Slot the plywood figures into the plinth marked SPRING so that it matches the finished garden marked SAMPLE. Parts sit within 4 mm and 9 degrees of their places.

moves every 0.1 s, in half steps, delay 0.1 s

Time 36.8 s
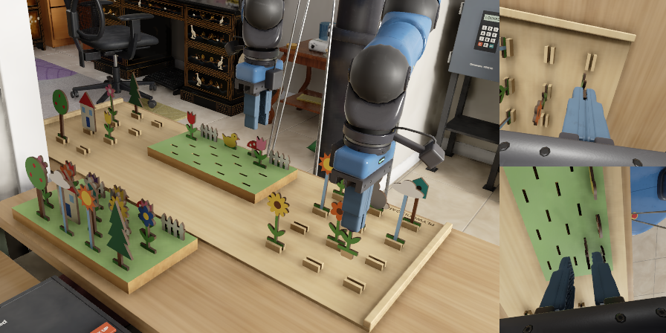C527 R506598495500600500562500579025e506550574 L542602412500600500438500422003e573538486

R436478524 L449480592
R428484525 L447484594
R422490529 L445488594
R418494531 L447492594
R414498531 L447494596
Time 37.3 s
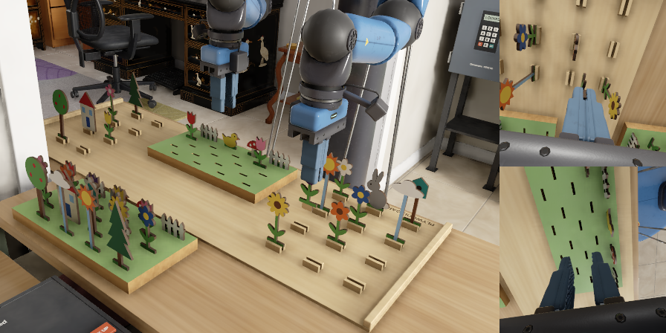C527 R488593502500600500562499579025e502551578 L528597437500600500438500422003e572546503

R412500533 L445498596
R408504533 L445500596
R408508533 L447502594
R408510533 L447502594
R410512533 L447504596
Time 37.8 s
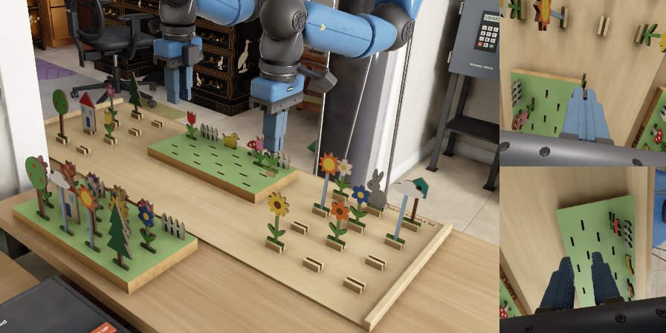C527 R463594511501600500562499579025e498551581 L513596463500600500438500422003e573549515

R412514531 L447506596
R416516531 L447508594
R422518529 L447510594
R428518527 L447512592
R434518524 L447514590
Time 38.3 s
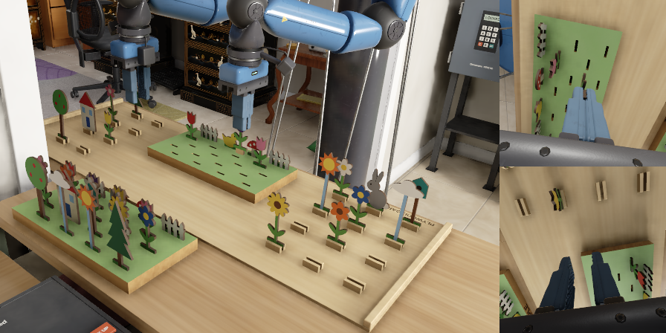C527 R440598519501600500562499579025e491550579 L499598489500600500438500422003e570550522

R442516520 L451514584
R450516518 L457516576
R462516514 L464518562
R472516510 L474520546
R486514504 L486520526
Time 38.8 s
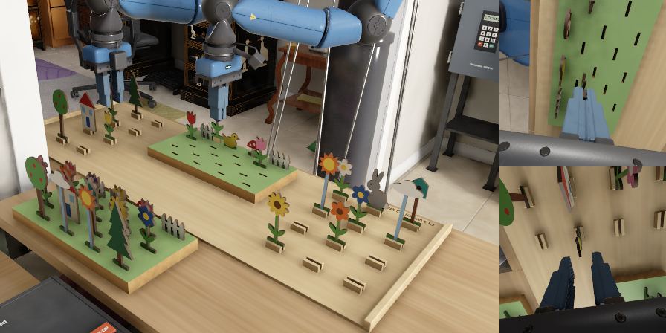C527 R424603525500600500562499579025e484548578 L486603511500600500438500422003e564549527

R496512500 L496520508
hold
L502502498
hold
L500500500
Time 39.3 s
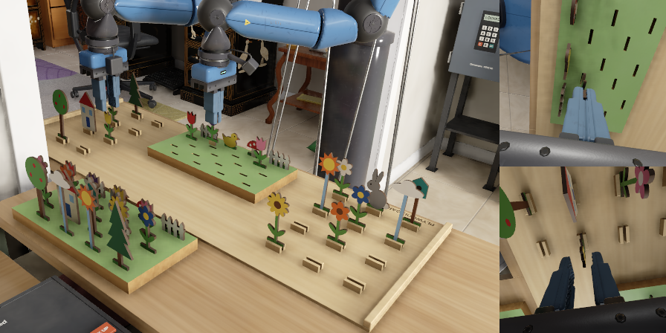C527 R423606526500600500562500579025e483548577 L484607515500600500438500422003e563548527

hold
hold
R500520500 L502504500
R500538502 L502508500
R500536502 L502510500
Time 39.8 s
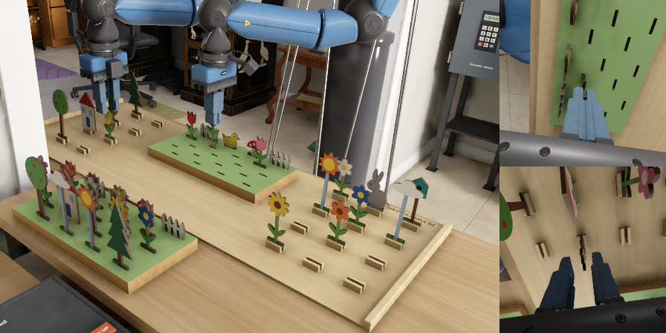C527 R423609526500600501562499579025e483548577 L484607515500600500438500422003e563548527

R500526500 L500510500
R500512500 L500508500
hold
hold
hold
R500500500
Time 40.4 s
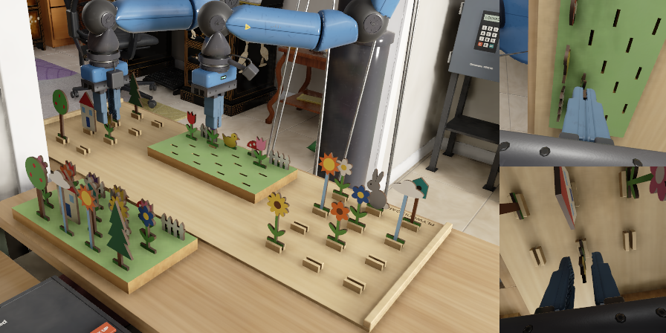C527 R422613526500600500562500579025e483548577 L484609515500600500438500422003e563548527

hold
L500506502
R500500500500500500475 L500512502500500500510
L500508500500500500509
hold
hold
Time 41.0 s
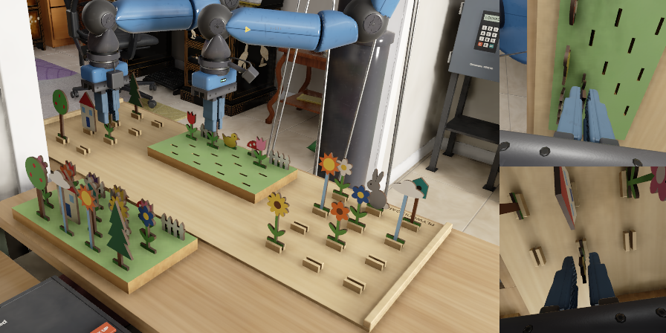C527 R422614526500600500562500579011e483548577 L484611515500600500438500422013e563548527

hold
hold
R500496500 L500496500
R500478500 L500474500
R504458500 L502452498500500500515
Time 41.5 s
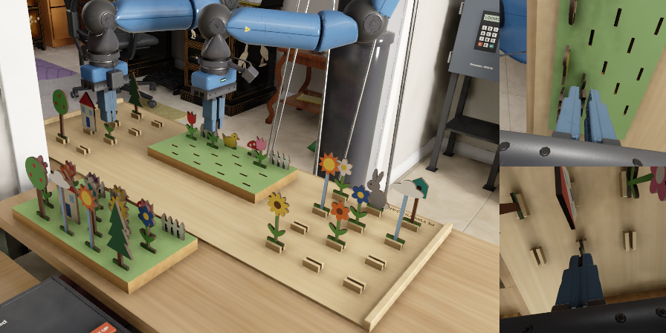C527 R422613526500600501562500579003e483548577 L484610515500600500438500422012e563548527

R514454496 L514446482
R528460492 L526450464
R542466488 L538458446
R552472482 L546466430
R562476478 L553474420
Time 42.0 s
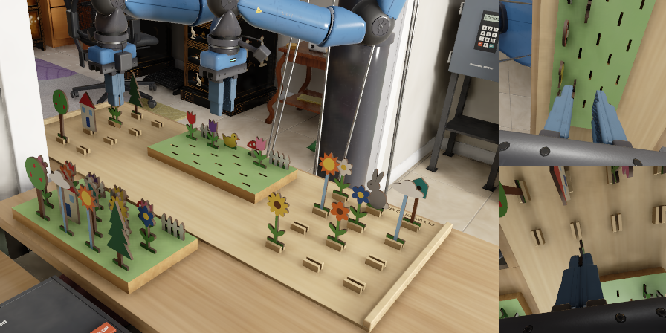C527 R429602524500600500562500579003e486549579 L490597505500600500438500422027e566549526

R570480478 L557480414
R578486475 L559486412
R582490473 L559492412
R586492473 L561496410
R590496473 L561500410
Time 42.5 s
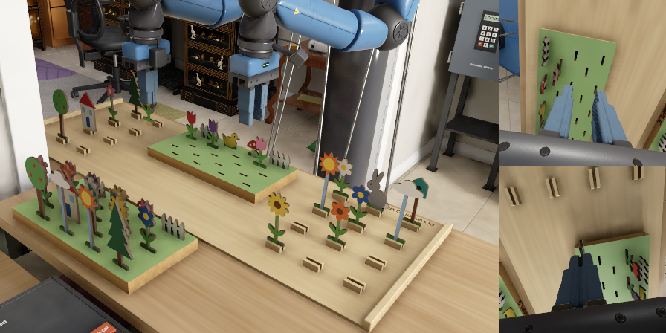C527 R450597517499600501562500579003e494551581 L506593481500600501438500422027e573550521

R592500471 L561504410
R592502471 L561506410
R590504473 L563510412
R586508475 L563512412
R582512479 L563514414
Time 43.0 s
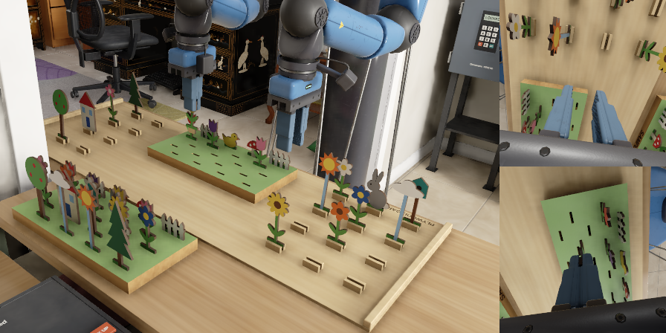C527 R475598509499600501562500579003e501552583 L524594456500600501438501422027e576550515

R576514481 L561516416
R568514484 L557516422
R558516486 L554518430
R548518492 L544518442
R536520496 L534516458
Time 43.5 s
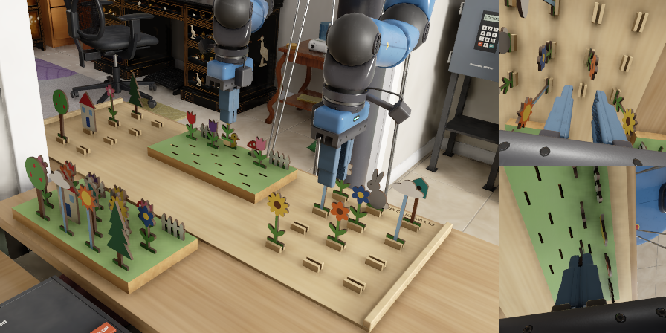C527 R494602504500600501562500579003e504552583 L540599435500600501438501422027e577548506

R518520498 L518514478
R504518500 L504512494
R500512500
L498502502
L500500502
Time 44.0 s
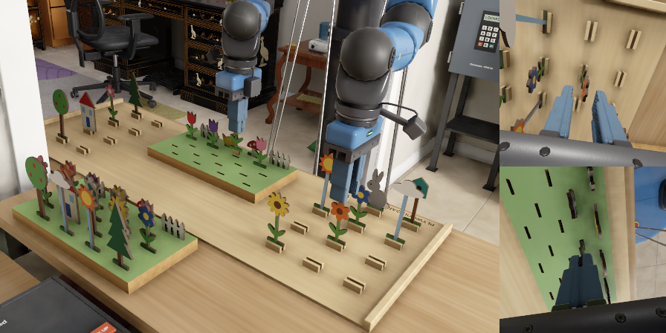C527 R497607504500600501562500578003e505552583 L543602431500600501438500422027e578547502

hold
L500502500
R500502502 L500518500
R498506504 L502532500
R498510502 L502532500
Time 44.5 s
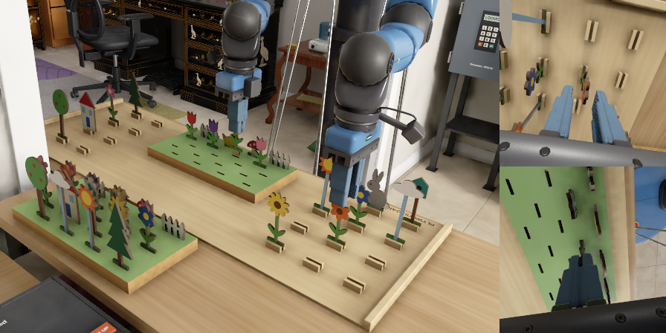C527 R497607504500600501562500579003e505552583 L543605431500600500438500422027e578547503

R500512500 L500526500
L500514500
R500502500
hold
hold
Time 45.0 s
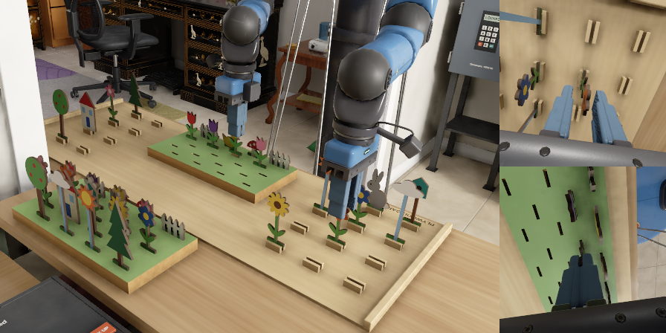C527 R497609504500600501562500579003e505552584 L543610431500600500438500422027e578547502

hold
hold
hold
hold
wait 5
R500506500
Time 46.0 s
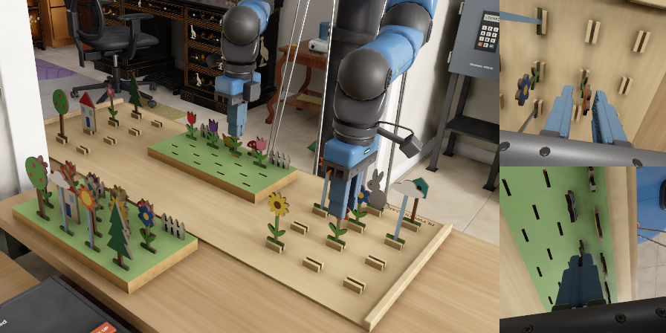C527 R497609504500600501562500579003e505552584 L543610431500600500438500422027e578547503

R500512500500500500510 L500500500500500500473
R500508500498500500509
R500502500
R500500502500500500500
hold
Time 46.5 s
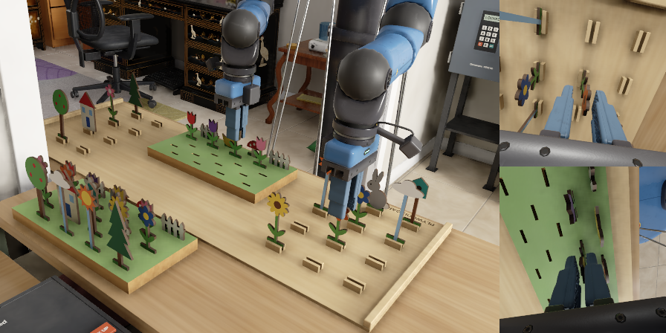C527 R497611504500600500562500579012e505552584 L543610431500600500438500422019e578547503

hold
R500496500 L500496500
R502474500 L500478500
R498452500500500500518 L498460504
R486446508 L482456522
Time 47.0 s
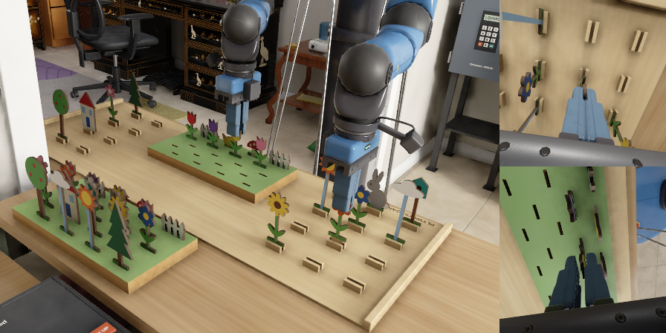C527 R497607504500600500562500579012e505552584 L543606431500600500438500422003e578547503

R470452518 L462460546
R454460530 L446466564
R442464538 L437472574500500500500
R432470544 L431480582
R424476547 L431486582
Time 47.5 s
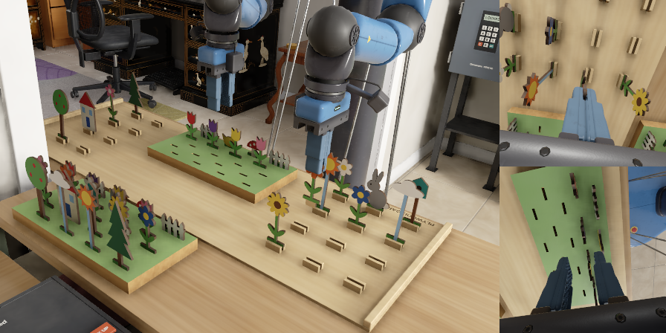C527 R486595511500600500562500579030e504552587 L531597446500600500438500421003e577549509

R418482551 L431492582
R412486553 L431494582
R408492555 L429496583
R406496559 L429498585
R406498559 L429500585
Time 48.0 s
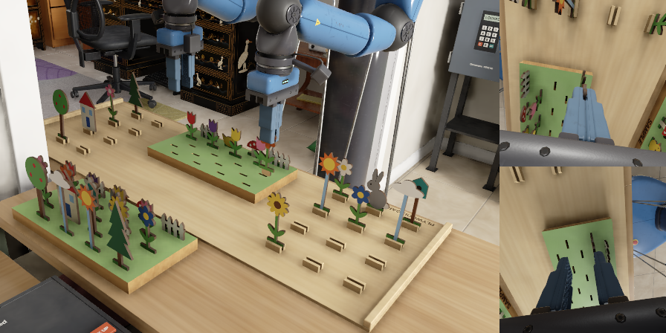C527 R462591526501600500562500579030e503553591 L511595469500600500438500421003e574550517

R406502557 L431502582
R406506557 L429502583
R408506555 L429504583
R414508551 L431506582
R418510549 L431508582
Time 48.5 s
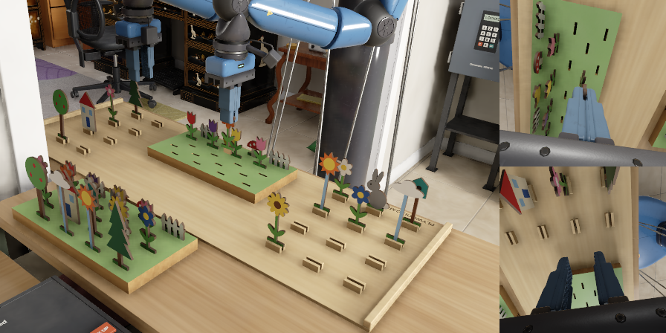C527 R437592541501600500562500579030e498552590 L492596492500600500438500421003e566549521

R426512545 L431510582
R436514538 L435512578
R450514530 L442516566
R464512522 L456518552
R482512510 L476518528
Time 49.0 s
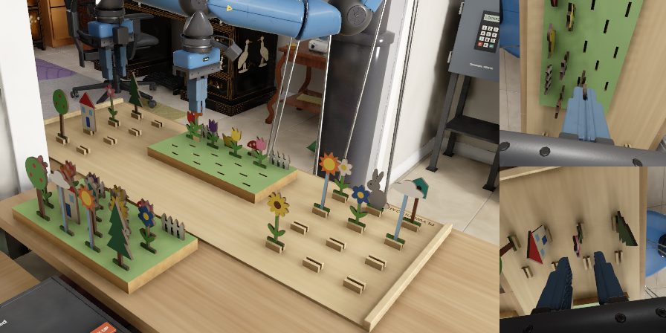C527 R420596552501600500562500579030e490551589 L474600513501600500438500421003e554544525

R494512502 L494518508
L502512500
L502504498
hold
hold
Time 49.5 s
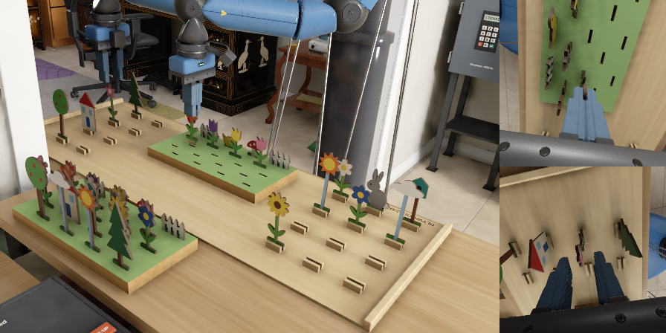C527 R418598553500600500562500579030e489551588 L472603515500600500438500421003e551543526

R500500500
hold
R502510500 L502502500
R502528500 L502504500
R500536500 L502508500
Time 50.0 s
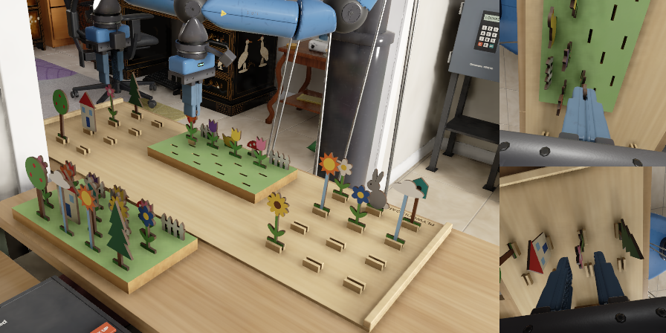C527 R418599553500600500562500579030e489551589 L472603515500600500438500421003e551543526

R500532500 L500512500
R500520500 L500510500
R500508500
hold
hold
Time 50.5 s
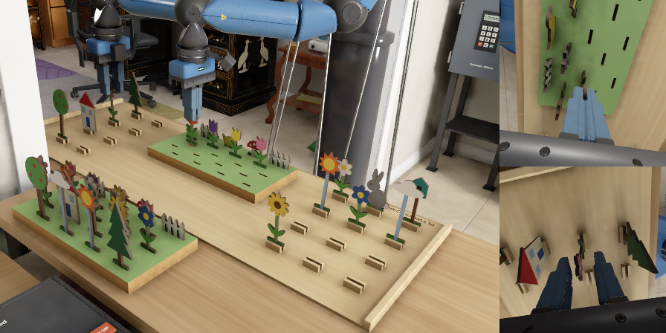C527 R418605553500600500562500579030e489551589 L472605515500600500438500421003e551543526

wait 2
L500508500500494500500
R500500500500500500470 L500514500500490500510
L500508500500494500509
L500502500500498500500
hold
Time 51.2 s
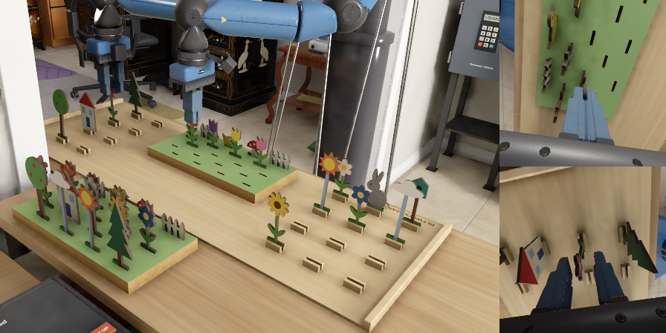C527 R418606553500600500562500579030e489551589 L472607515500600500442500419003e551543526

hold
hold
R500496500 L500494502
R500478500 L500474502
R502460498 L504454498500500500515
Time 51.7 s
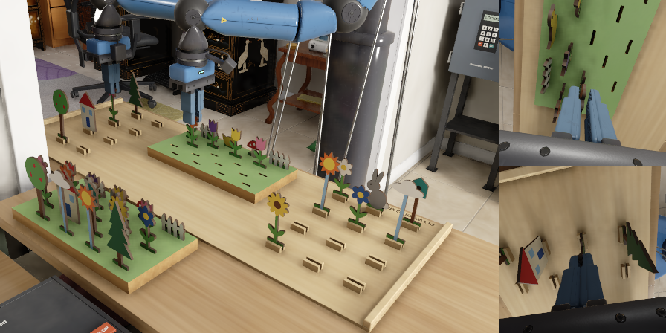C527 R418605553500600500562500579003e489551589 L472607515500600500442500419012e551543526

R510456492 L518450490
R520460484 L534458482
R530466476 L554468472500502500500
R538470468 L570474462
R546476462 L584482455
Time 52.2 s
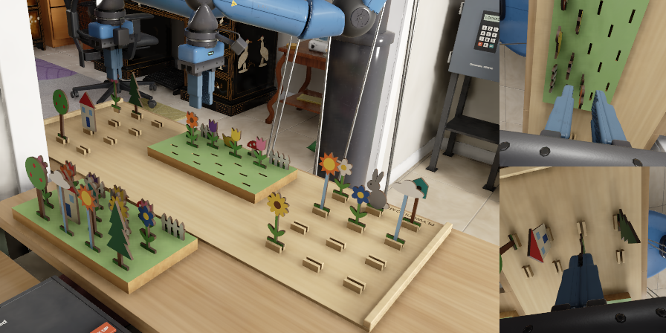C527 R422595549500600500562500579003e490551588 L479595511500600500441500419027e557546526

R550482458 L592488451500502500500
R554488454 L596496449
R556490450 L596500447
R558494450 L596504447500502498500
R558500448 L596506447
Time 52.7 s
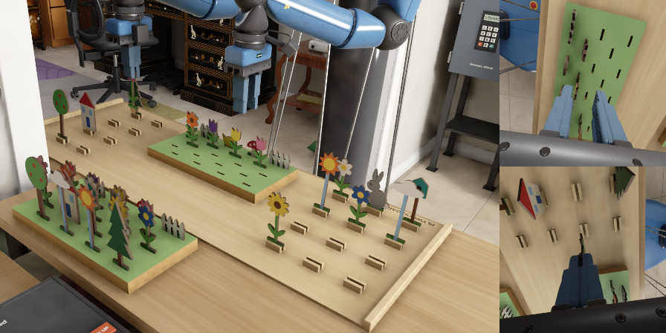C527 R436590537500600500562500579003e495552587 L504592498499600500441500420027e577552526

R558502448 L596510447
R558504450 L596514447
R554508454 L596516447498502498500
R550512456 L594516449
R546514462 L588518453
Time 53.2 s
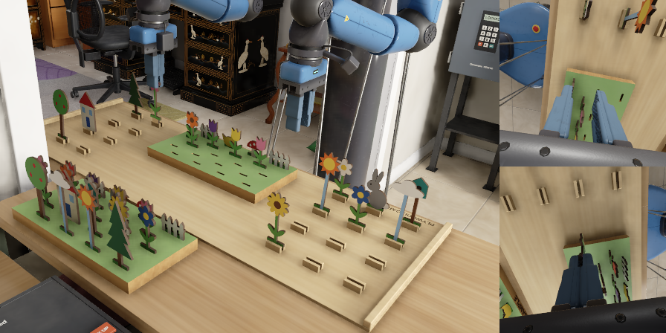C527 R452591523500600500562500579003e497552586 L531595483500600501439500421027e592553532

R540516466 L580520455
R530516472 L566520462498502500500
R522518480 L552518472
R512520490 L528516484
R504520498 L508514494
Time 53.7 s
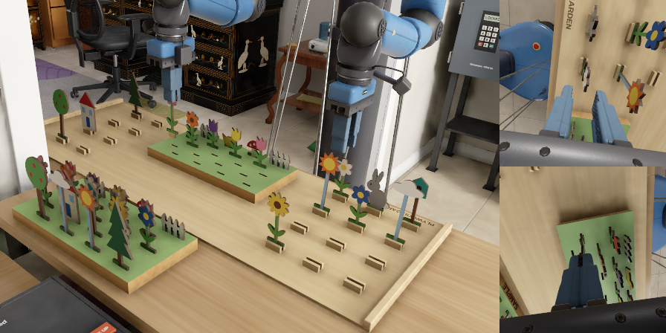C527 R462596514500600500562500579003e499552584 L551600473499600500438500421027e596553538

R500512500
R498504502 L500502500
hold
L500500500
L500502500
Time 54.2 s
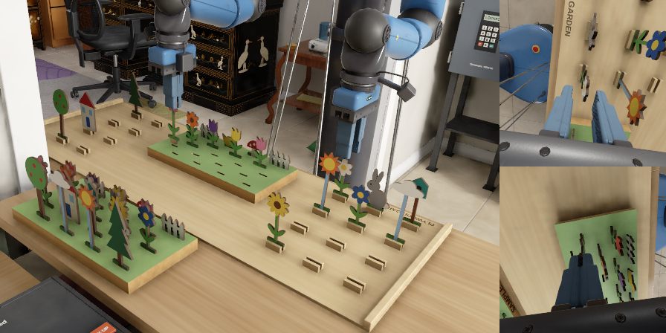C527 R462599514500600500562500579003e499552584 L552602472500600500438500421027e596553538

R502504500 L500518500
R502508500 L500534500
R500510500 L500534500
R500512500 L500526500
L500514500
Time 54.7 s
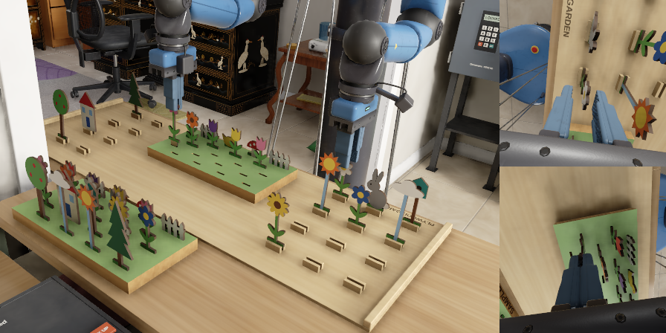C527 R462600514500600500562500579003e499552584 L552608472500600500438500421027e596553538

R500502502
hold
hold
hold
hold
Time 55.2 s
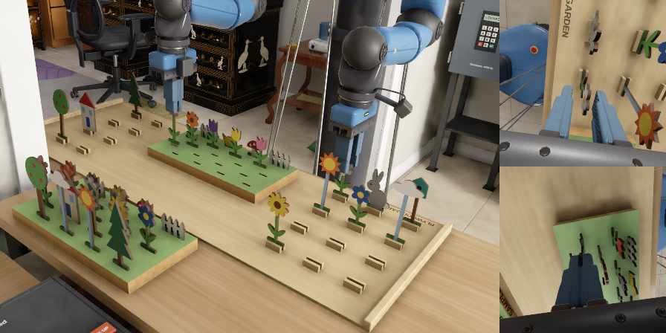C527 R462601514500600500562500579003e499552584 L552610472500600500438500421027e596553538

hold
hold
R500506500500494500500
R500512500500490500510 L500500500500500500473
R500510500500494500509
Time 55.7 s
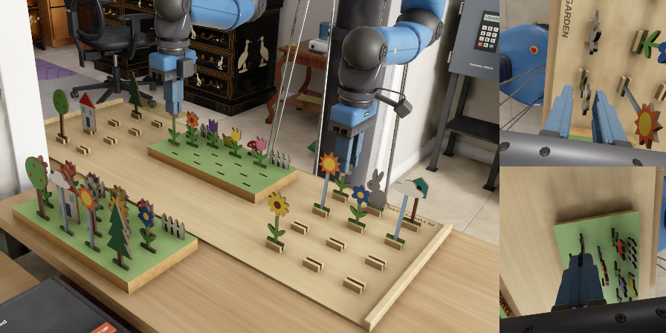C527 R462602514500600500560500580003e499552584 L552610472500600500438500421027e596553538

hold
hold
hold
hold
R500494500 L500496500
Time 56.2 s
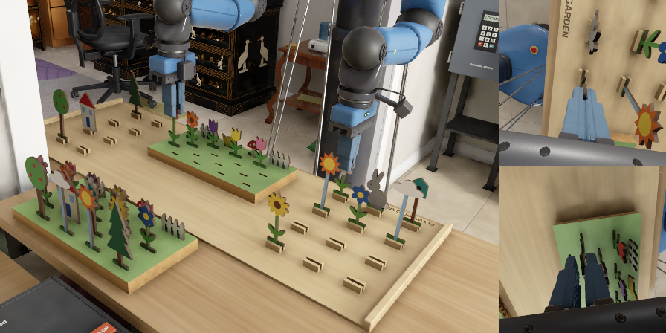C527 R462603514500600500558500581012e499552584 L552610472500600500438500421004e596553538

R500474500 L500478500
R498452502500500500517 L496460502
R484448508 L472456508
R466454514 L444462516
R448464522500502500500 L420470525
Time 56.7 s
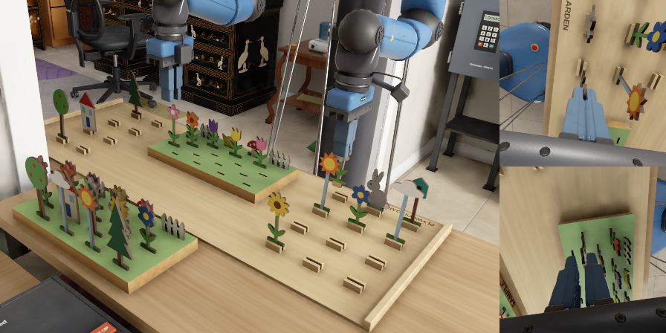C527 R460593515500600500558500581012e498552584 L548602473500600499438499421003e596553537

R432476528 L406476529502500500500
R420488533 L398484533
R414496537500502500500 L396488537
R408502539 L398492543
R406510541 L400496547
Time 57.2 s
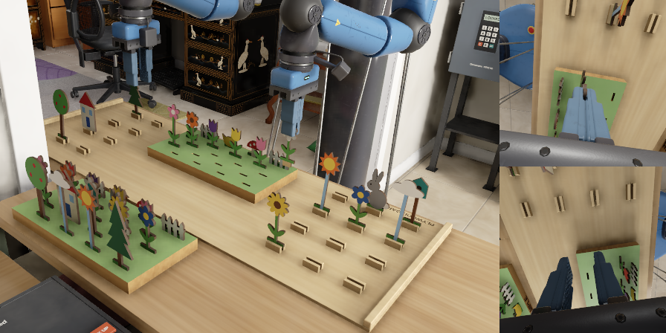C527 R439589524500600500560500580029e492551581 L521597482501600500438500421003e586553528

R406514541502502502500 L404502553
R410518541 L406504557
R418520537500502500500 L410508559
R426522531 L416512559
R440522524500502502500 L428514555
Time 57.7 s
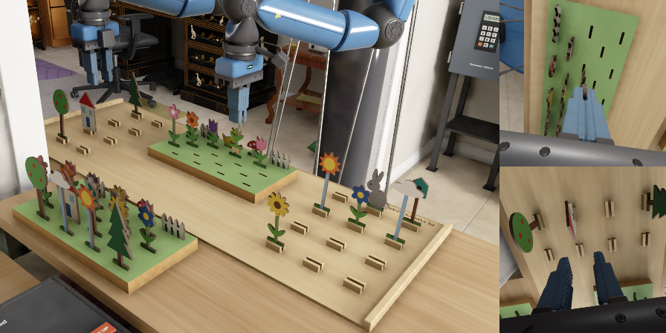C527 R415594535501600500561500579029e481548579 L496598497501600500438500421003e571550524

R456520520 L444516544
R478516510 L470520524
R494512502 L492520506
L502512500
hold
